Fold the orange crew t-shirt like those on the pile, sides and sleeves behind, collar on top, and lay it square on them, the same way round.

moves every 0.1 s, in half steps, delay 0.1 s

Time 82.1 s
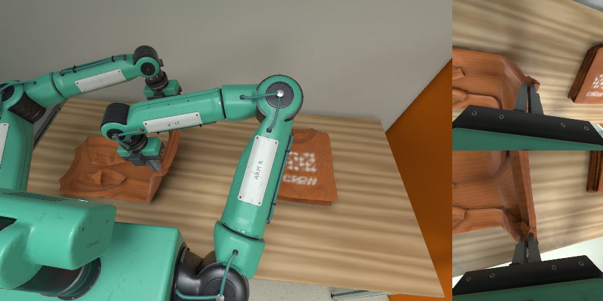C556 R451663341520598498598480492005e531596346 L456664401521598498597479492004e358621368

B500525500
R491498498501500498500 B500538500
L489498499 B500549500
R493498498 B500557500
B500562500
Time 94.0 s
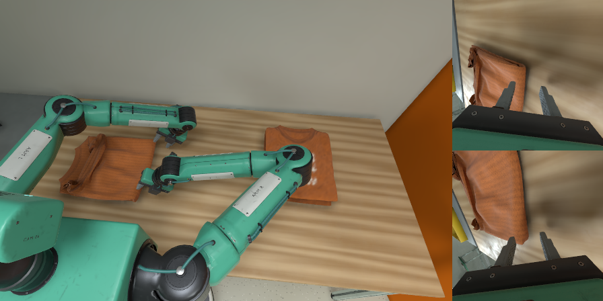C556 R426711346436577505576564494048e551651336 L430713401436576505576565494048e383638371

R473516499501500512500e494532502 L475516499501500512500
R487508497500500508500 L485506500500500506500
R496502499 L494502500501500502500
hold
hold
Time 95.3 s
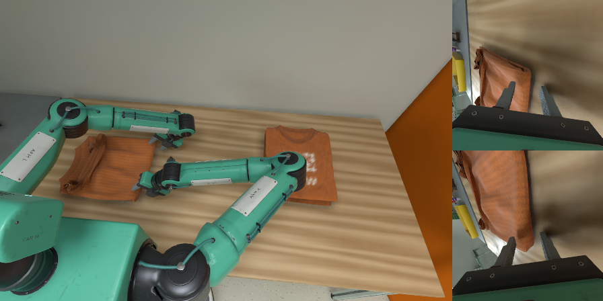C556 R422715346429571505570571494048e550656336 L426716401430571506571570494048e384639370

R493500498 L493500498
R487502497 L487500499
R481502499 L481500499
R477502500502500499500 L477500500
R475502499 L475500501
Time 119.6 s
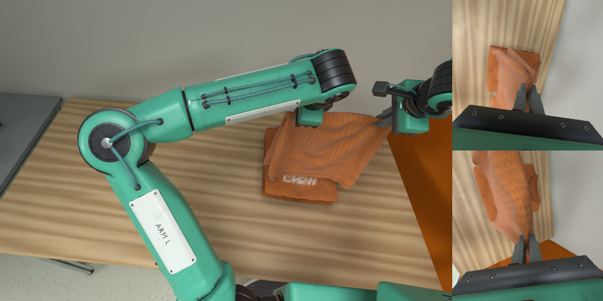C556 R606618352504591542510458590008e687590298 L551619358504591541509458590007e461580306

hold
hold
hold
hold
hold
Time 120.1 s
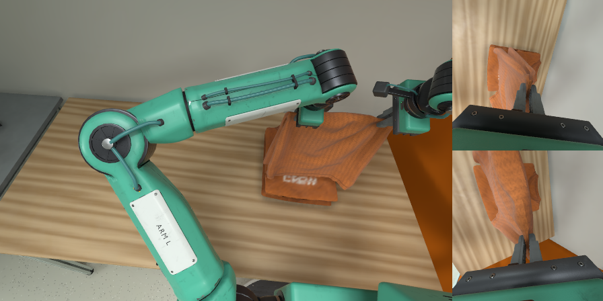C556 R605618352504591542510458590008e687590298 L551619358505591541509458590007e461580306

hold
hold
hold
hold
hold
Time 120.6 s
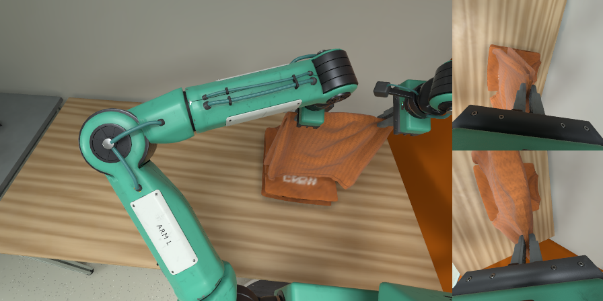C556 R605618352504591542510458590008e687590298 L551619358504591541509458590007e461580306

hold
hold
hold
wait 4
R501498504 L501498504
R501498512 L501498512
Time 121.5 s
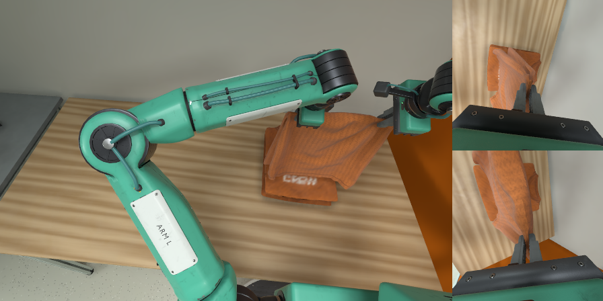C556 R605618352504591542510458590008e687590298 L551619358504591541509458590007e461580306

R502496520502500499500 L500498521502500499500
R501496527 L499496527
R501496533504500499500 L501496533504500499500
R502496539 L502496539504500501500
R503494547504500499500 L502496545504500501500e516504514
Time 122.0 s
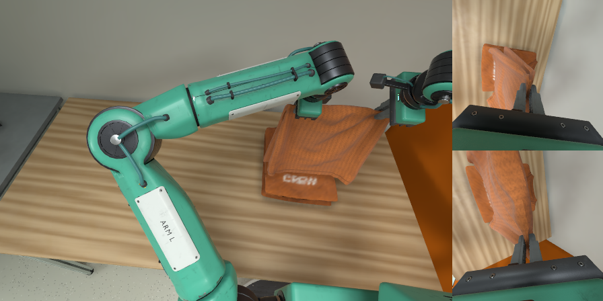C556 R605618361505590543510457590008e685591301 L551619367505590543509457590007e463581309

R504496553506500498500 L502494551506500498500e517504516
R502496553 L503494555506500498500e517508518
R502496553506500500500 L503496555e522508521
R502496553 L502498553504500499500
R504496553506498498500 L504496553506500498500
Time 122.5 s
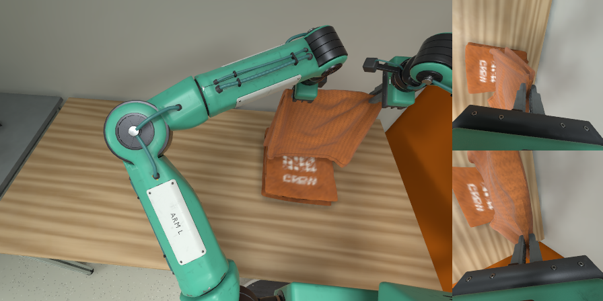C556 R606617376505588546510453588008e680593305 L552618382505589546509454588007e468583313

R504498553506498498500 L504496553506500500500
R504498553 L504496553506500500500
R507496554504500499500 L505496555506500498500e526508520
R505496555506500498500 L505496555506500498500e528508519
R504498553506500500500 L504496553506500500500e531510521
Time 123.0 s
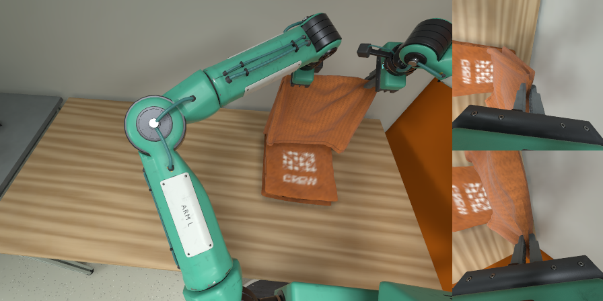C556 R608617392506587549509450586008e675594310 L553618397506587550509450586007e474585318

R505498555506500500500 L505498555506500500500e531512522
R507498556506500500500 L505498557506500498500e531514522
R507500554506500498500 L507498556506498498500e533516522
R505502555508500498500 L507500554506498498500e536516523
R506500552 L507502554506500500500e537516523
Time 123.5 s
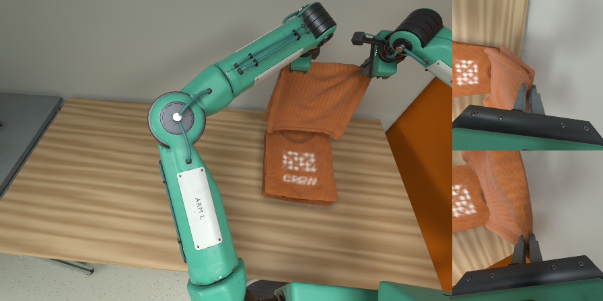C556 R609617407506584553509446584008e668597314 L555619413506585553508447584007e482588324

R506502550506500500500 L506502552506500500500
R508504550506500500500 L505502548506500498500
R505506546506500498500 L507504546506500498500
R505508540 L504510543506500500500
R503518534504500499500 L504518536
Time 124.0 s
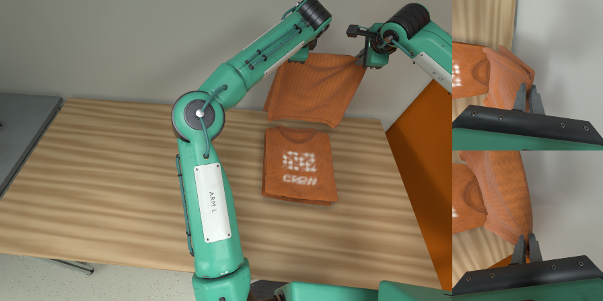C556 R611619421506583556509443582008e661600319 L556621427506582556509443582007e490593329

R504528530 L504528530
R502532522 L504530522
R502530516 L502530516e516518512
R501524512 L501522512e513514509
R500514506 L500514506e513514509
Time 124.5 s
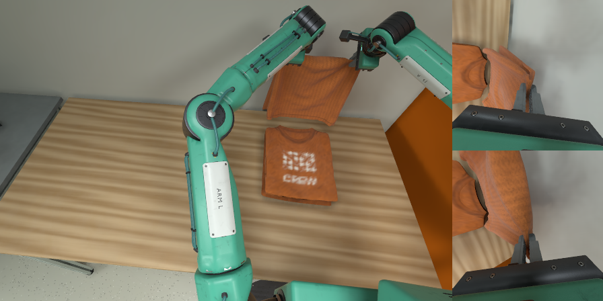C556 R611628428506582557509443582008e659605321 L557629434506582557509443581007e494597332

R501506502 L501506502e510510506
L499502498
hold
R501498496
hold
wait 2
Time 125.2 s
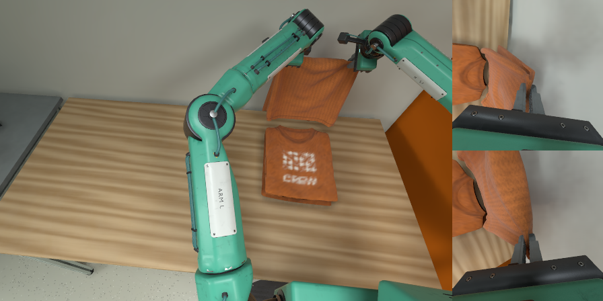C556 R611629428506582557509443581008e659605322 L557630434506582557509443581007e494598332

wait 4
R501502496 L499502496
R500508494 L498508494
R500514492 L498514492
R499516490 L499516490
R498518486 L499518488
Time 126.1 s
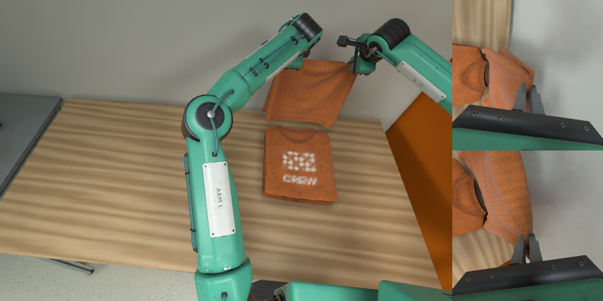C556 R612632427507582557509443581008e661606322 L556633433506582557509443581007e492599332

R498518484 L498518484
R497518480 L498518480
R497520476 L497518476
R497520468 L498518469
R498518461 L496518462
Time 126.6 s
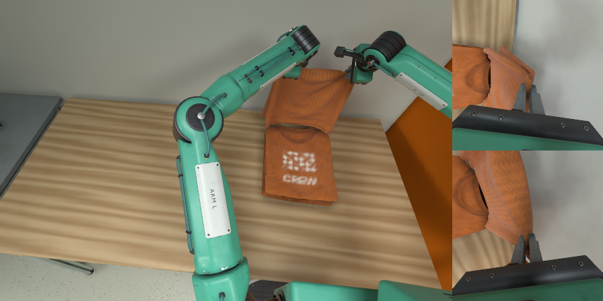C556 R611638422507582557509442581008e666608320 L556639428506582557509442581007e486599331

R496518457 L496518455e475496490
R496520455 L495522454e475496490
R494524456 L496524455e475500492
R495528458 L495526460e476504494
R495530460501498502500 L495530460e478506496
